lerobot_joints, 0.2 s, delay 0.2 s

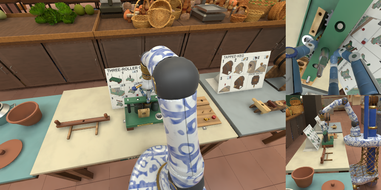R joints -29 21 -24 100 10 62 -4, 493 78 183, -3 1 -100, 100 8 -3, 23, tips 0 -45 146, 4 5 145, -5 5 145. Torso joints 459. Base. Head -5 48. Camera 18 144 722, 67 -6 -74, -9 -100 0
{"j1.pos": -29.0, "j2.pos": 21.1, "j3.pos": -24.1, "j4.pos": 100.3, "j5.pos": 10.5, "j6.pos": 62.2, "j7.pos": -3.5, "grip.pos": 16, "thumb_x.pos": 0.0, "thumb_y.pos": -44.9, "thumb_z.pos": 145.8, "index_x.pos": 4.2, "index_y.pos": 4.5, "index_z.pos": 145.5, "middle_x.pos": -5.3, "middle_y.pos": 4.7, "middle_z.pos": 144.9, "t1.pos": 459.3, "forward.pos": 0.0, "left.pos": 0.0, "turn_left.pos": 0.0, "pan.pos": -5.1, "tilt.pos": 48.0}

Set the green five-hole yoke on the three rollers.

{"j1.pos": -28.9, "j2.pos": 20.8, "j3.pos": -24.2, "j4.pos": 99.8, "j5.pos": 10.3, "j6.pos": 63.1, "j7.pos": -3.4, "grip.pos": 24, "thumb_x.pos": 0.0, "thumb_y.pos": -9.9, "thumb_z.pos": 134.1, "index_x.pos": -29.4, "index_y.pos": -17.1, "index_z.pos": 110.5, "middle_x.pos": 27.5, "middle_y.pos": -16.0, "middle_z.pos": 111.8, "t1.pos": 458.9, "forward.pos": 0.0, "left.pos": -0.2, "turn_left.pos": 0.0, "pan.pos": -5.1, "tilt.pos": 48.0}
